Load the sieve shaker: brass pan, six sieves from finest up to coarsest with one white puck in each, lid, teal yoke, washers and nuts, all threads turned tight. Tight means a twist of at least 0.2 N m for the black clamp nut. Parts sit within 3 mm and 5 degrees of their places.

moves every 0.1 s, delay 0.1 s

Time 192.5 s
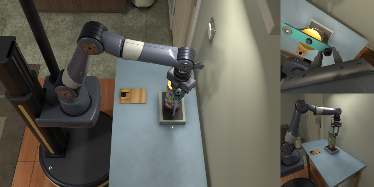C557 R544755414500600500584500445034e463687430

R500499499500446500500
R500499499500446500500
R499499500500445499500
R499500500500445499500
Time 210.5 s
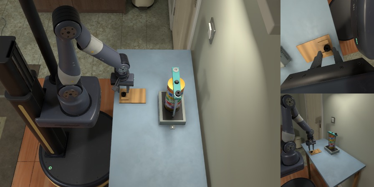C557 R484808452500600500400500507036e439679442

R500507499500496500500
R500513500500496500500
R501516500
R500514499500499500500
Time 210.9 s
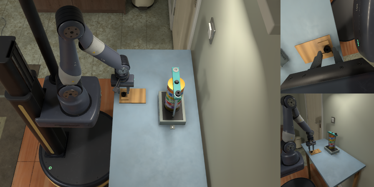C557 R484813452500600500400500502036e446680443

R499509499
R499504500
R500501500
hold
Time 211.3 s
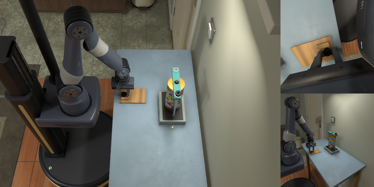C557 R484816452500600500400500502036e449681444

hold
R500500499500500500480
hold
hold
hold
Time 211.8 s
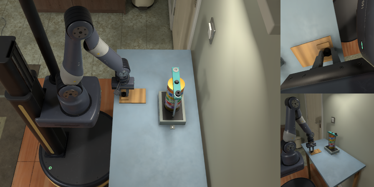C557 R484816452500600500400500502025e449681444

R499499500
hold
R500495500
R501487499
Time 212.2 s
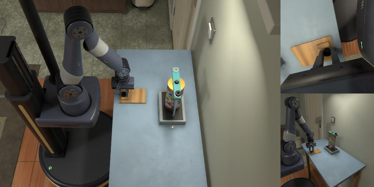C557 R484816452500600500400500502025e448681444

R504474499500499500500
R510460499500498500500
R518454498500497500500
R528455498500495500500
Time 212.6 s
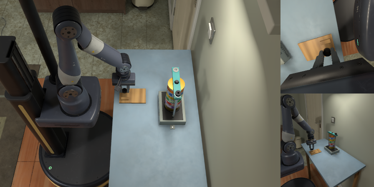C557 R487802452500600500400500500025e434678440

R535457498500494500500
R537461497500494500500
R539461496500493500500
R539462497500493500500
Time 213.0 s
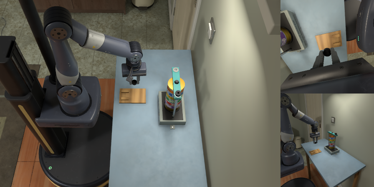C557 R502784451500600500400500491025e434678439

R541460497500494500500
R540461497500494500500
R540461497500493500500
R538462497500493500500
